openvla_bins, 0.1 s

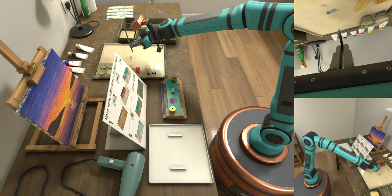R -84 -298 1081, -86 23 46, -12 78 -62, 6. Base. Camera 763, -4 -62 -78

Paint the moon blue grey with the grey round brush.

138 140 117 128 125 125 0 128 128 128
